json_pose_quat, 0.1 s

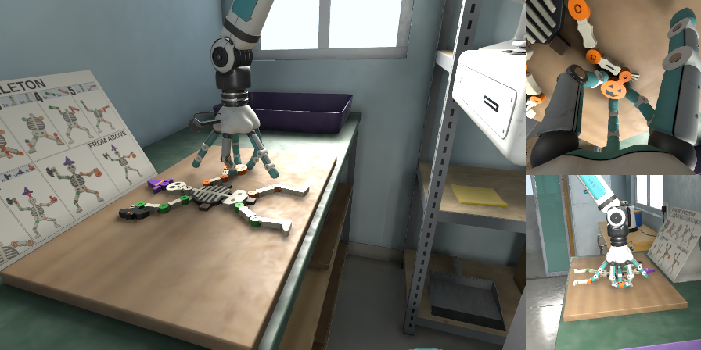R 583 -131 39, 0 0 -100, -7 -100 0, 38, tips 0 -27 146, 102 -33 138, 17 23 146, -15 21 146, -106 -34 136. Base. Camera 270 527 325, 33 -86 -39, -94 -35 -4
{"arm": {"position": [0.583, -0.131, 0.039], "rotation": [0.001, 0.999, -0.036, 0.000], "gripper": 0.038, "thumb": [0.000, -0.027, 0.146], "index": [0.102, -0.033, 0.138], "middle": [0.017, 0.023, 0.146], "ring": [-0.015, 0.021, 0.146], "little": [-0.106, -0.034, 0.136]}, "base": [0.000, 0.000, 0.000]}

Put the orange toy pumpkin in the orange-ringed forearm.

{"arm": {"gripper": 0.035, "thumb": [0.000, -0.025, 0.146], "middle": [0.015, 0.022, 0.145], "ring": [-0.014, 0.020, 0.146], "little": [-0.106, -0.034, 0.135]}}
